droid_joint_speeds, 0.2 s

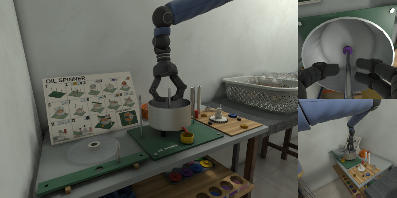R joints 101 26 -116 92 -67 24 -82, 767 -94 150, -23 12 -97, -53 -85 2, 29, tips 0 -27 158, 15 25 160, -15 25 160. Torso joints 740. Base. Camera 348 505 353, 65 -72 -25, -75 -66 -4

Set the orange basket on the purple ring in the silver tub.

[0.30, -0.03, -0.04, 0.34, -0.05, -0.32, 0.29, 0.81, 0.000, 0.000, 0.000, 0.000, 0.000, 0.000, 0.000, 0.000, 0.000, -0.010, 0.000, 0.000, 0.00]
